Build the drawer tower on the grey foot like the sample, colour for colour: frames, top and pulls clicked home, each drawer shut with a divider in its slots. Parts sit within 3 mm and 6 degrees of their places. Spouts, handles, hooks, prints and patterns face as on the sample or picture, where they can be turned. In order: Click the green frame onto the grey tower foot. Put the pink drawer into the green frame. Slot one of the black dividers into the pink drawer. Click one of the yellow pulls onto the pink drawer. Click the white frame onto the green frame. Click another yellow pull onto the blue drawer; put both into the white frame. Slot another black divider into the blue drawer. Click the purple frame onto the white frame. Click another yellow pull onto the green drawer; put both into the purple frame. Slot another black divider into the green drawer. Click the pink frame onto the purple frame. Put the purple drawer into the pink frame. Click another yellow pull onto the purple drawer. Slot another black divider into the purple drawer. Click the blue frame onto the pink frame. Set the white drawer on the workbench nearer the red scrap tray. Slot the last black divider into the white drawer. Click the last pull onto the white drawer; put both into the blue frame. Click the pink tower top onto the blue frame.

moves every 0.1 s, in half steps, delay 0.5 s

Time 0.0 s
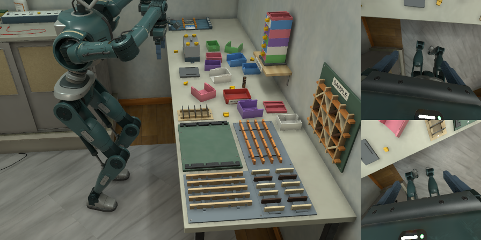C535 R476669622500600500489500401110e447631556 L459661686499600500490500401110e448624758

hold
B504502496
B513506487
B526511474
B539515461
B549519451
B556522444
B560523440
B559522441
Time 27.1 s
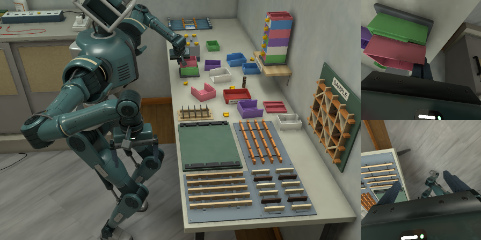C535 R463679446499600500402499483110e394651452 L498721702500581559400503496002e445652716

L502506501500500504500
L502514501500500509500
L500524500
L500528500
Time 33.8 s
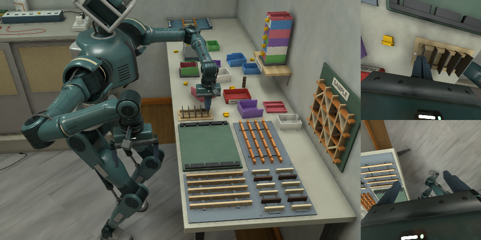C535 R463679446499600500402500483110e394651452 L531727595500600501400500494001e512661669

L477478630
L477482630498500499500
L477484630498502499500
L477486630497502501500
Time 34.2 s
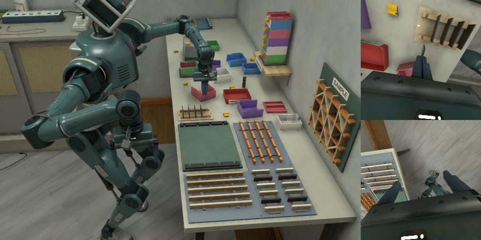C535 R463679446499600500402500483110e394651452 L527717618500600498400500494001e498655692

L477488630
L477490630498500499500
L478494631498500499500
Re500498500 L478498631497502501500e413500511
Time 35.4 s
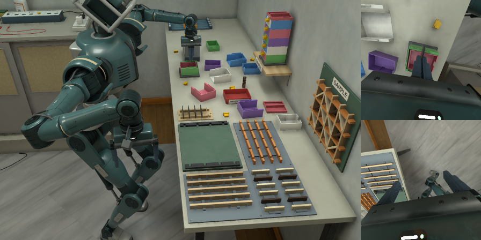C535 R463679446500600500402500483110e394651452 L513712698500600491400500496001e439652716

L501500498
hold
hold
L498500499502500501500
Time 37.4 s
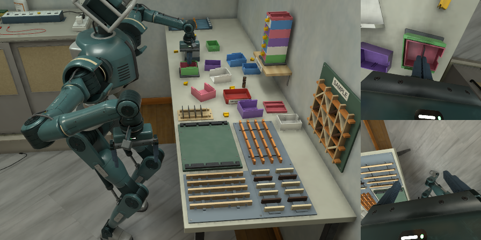C535 R463679446499600500402500483110e394651452 L511722701498600501400498497001e441651716

L499514502
L499520502
L499520502
L500516500
L500512500
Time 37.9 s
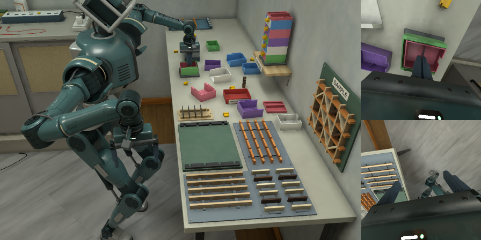C535 R463679446499600500402500483110e394651452 L511723701499600501400499497001e441651716

hold
hold
hold
L500500500500500500512
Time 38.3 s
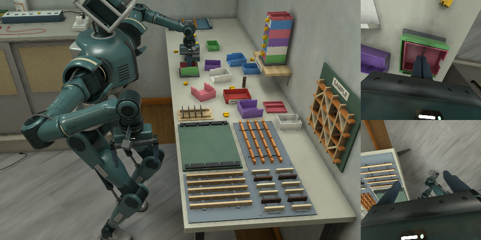C535 R463679446499600500402500483110e394651452 L511726701499600501400499497001e442651716

hold
hold
hold
hold
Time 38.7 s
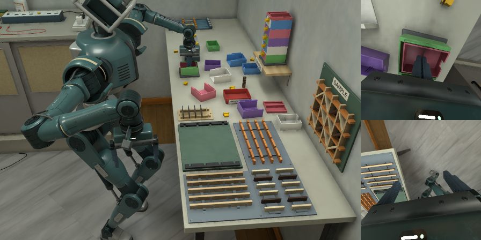C535 R463679446499600500402500483110e394651452 L511728701498600501400499497001e442651716

hold
L500484500
L500466500e488506501
L500454500
L493454505498494499500
L456468536494466499500
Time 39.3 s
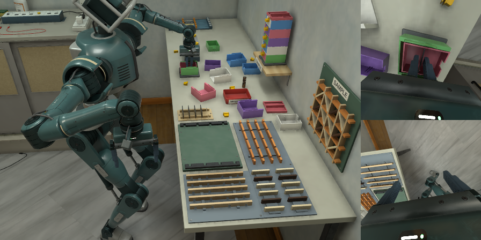C535 R463679446499600500402500483110e394651452 L511728701498600501400498497013e442651716

L418486570489436499500e397500489
L404496592487420495500e384504480
L413500597486418493524e394506474
L425502603487416491500e421506474
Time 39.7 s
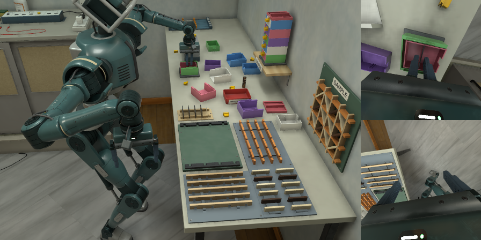C535 R463679446499600500402500483110e394651452 L511722701499600501400499497013e440652716

L439504608489416490500e439508479
L451504614490416488500e461512484
Re503502499 L463504618493418487500e480518492
L481502621496422486500
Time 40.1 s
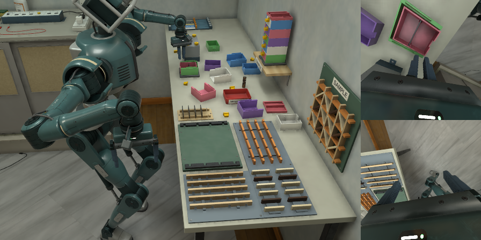C535 R463679446500600500402500483110e394651452 L496717716503600493411500454013e418652712

L497502621498426487500
L514502620499430488500
L520502612501438489500
L520500587502454492500
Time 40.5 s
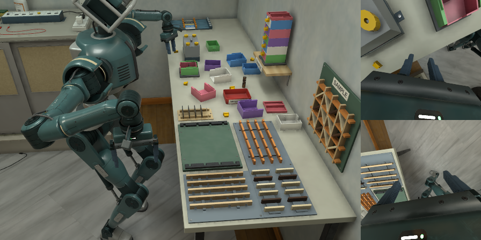C535 R463679446500600500402500483110e394651452 L484718735514599491447500415037e410653709

L516500556503470495500
L511502526504486497500
L506506510
hold
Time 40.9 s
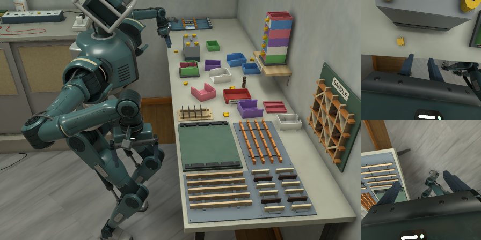C535 R463679446500600500402500483110e394651452 L483718763528596501505499400037e416657712

hold
hold
hold
L503510499499498502500
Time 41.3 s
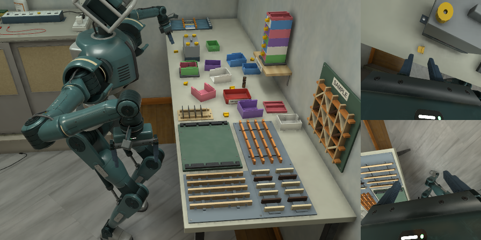C535 R463679446499600500402500483110e394651452 L485719774530595507524500403037e421658713

L505522498
L512534499
L513542500500498500500
L514548503
L514548503
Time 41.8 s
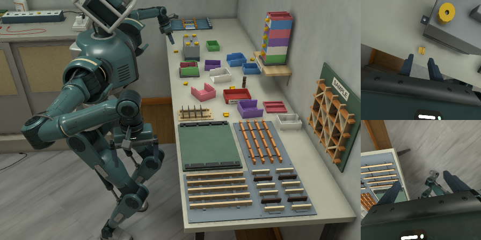C535 R463679446499600500402500483110e394651452 L486719774530595508524500403037e421658713

L512538502
L508528502
L505516503
L504508502
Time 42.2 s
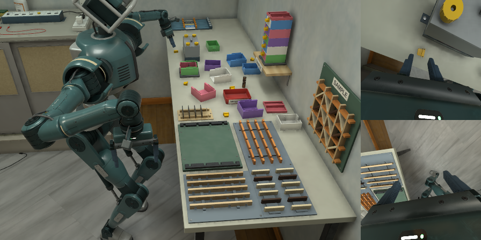C535 R463679446499600500402500483110e394651452 L488727774529595508526500403037e425661714

L500504500
L500502500
hold
L500500500499500502479
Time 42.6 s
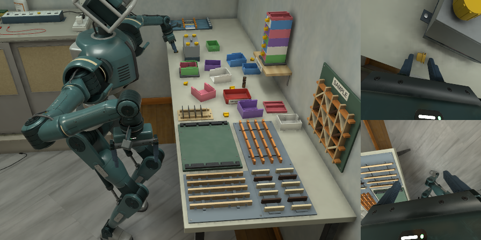C535 R463679446499600500402500483110e394651452 L490735774529595508526500403037e428664714

hold
hold
hold
hold
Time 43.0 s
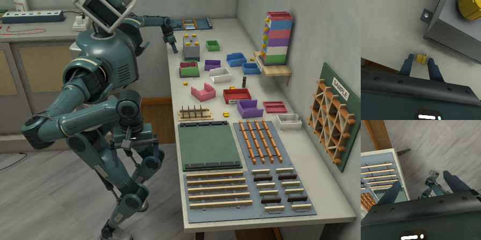C535 R463679446499600500402500483110e394651452 L490736774529595508526500403037e428664714

hold
L497488492500496500493
L496476478499490502504
L487468448498478504500
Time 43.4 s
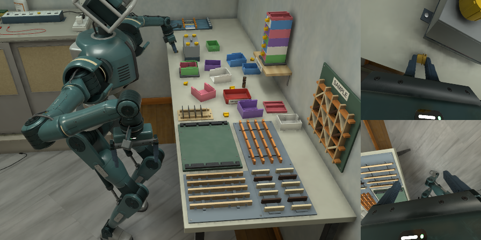C535 R463679446499600500402500483110e394651452 L490736774528596507526500403021e429664714

L483466416496466507500e430460483
Re497496501 L481466395495456509500e433456481
L486468389494452508500
L491472384491452509500
L496472383491452509500
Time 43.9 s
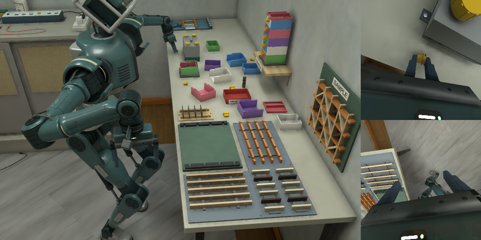C535 R463679446499600500402500483110e394651452 L490733772528596508529500404021e426662714

L503474382489452508500e489474494
L510476383489450508500e502488501
L517476382489450508500e519496508
L523478383488450505500
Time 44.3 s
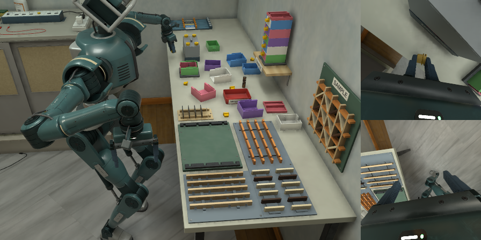C535 R463679446499600500402500483110e394651452 L486726753519597514555501416021e413653711

L527484388488452505500
L530488396489456503500
L525498423492468503500
L516506452495478502500
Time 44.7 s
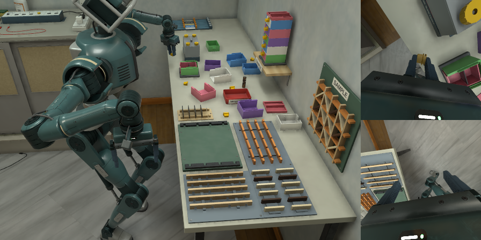C535 R463679446500600500402500483110e394651452 L487719726508599513583500444021e412647710

L508510480
L504512493
L500508500e497508501
hold
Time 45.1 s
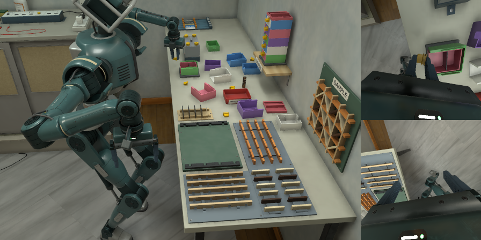C535 R463679446499600500402500483110e394651452 L493716704502600508596500473021e421647713

hold
hold
hold
L502504501500498500500
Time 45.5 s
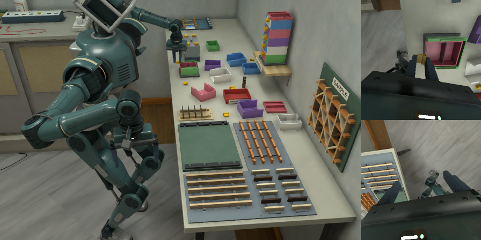C535 R463679446499600500402500483110e394651452 L494718699501600506598501479021e423647714

L504508500
L505510498500498500500
L505510498
L503510499
L502510501
